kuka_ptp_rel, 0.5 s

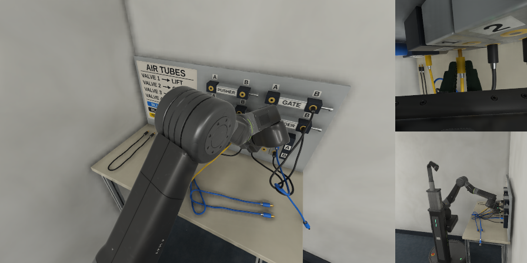R joints 107 49 55 52 70 -23, -15 -668 929, 65 -40 -65, -71 0 -71, 13. Torso joints 361. Base. Head -63 37. Camera -132 -81 1417, 36 -71 -60, -89 -45 0

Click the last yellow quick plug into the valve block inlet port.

PTP_REL {A1 -0.18, A2 0.50, A3 -0.93, A4 -0.14, A5 0.14, A6 0.49}
GRIP(0.0)
